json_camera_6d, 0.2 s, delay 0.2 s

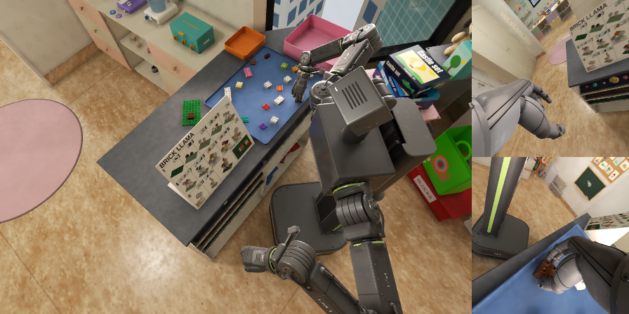R 331 -306 1402, 5 45 89, -40 83 -39, 26, tips 13 17 104, 20 56 105, 5 56 105, -8 34 52, -18 34 47. L 55 289 778, 6 44 89, 98 13 -13, 30, tips 13 -10 104, 12 -69 105, 5 -37 63, -8 -34 55, -17 -32 50. Base. Camera 1157, -6 -45 -89
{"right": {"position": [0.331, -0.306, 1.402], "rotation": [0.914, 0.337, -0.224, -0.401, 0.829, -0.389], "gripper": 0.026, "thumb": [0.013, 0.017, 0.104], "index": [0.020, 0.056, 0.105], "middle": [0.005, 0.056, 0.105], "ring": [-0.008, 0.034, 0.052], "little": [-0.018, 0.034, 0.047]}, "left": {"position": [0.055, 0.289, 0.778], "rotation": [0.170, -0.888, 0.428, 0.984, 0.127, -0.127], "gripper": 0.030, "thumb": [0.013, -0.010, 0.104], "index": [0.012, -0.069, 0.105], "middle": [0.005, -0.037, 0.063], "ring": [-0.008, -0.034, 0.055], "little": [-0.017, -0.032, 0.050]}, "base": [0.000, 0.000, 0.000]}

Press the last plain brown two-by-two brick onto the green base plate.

{"right": {"position": [0.312, -0.319, 1.374], "rotation": [0.907, 0.351, -0.231, -0.417, 0.823, -0.385], "gripper": 0.012, "thumb": [0.015, 0.039, 0.098], "index": [0.019, 0.046, 0.102], "middle": [0.005, 0.045, 0.101], "ring": [-0.008, 0.034, 0.050], "little": [-0.018, 0.034, 0.045]}, "left": {"position": [0.055, 0.289, 0.778], "rotation": [0.170, -0.888, 0.427, 0.984, 0.127, -0.128], "gripper": 0.030, "thumb": [0.012, -0.010, 0.105], "index": [0.012, -0.069, 0.105], "middle": [0.005, -0.037, 0.063], "ring": [-0.008, -0.034, 0.054], "little": [-0.017, -0.032, 0.050]}, "base": [0.000, 0.000, 0.000]}
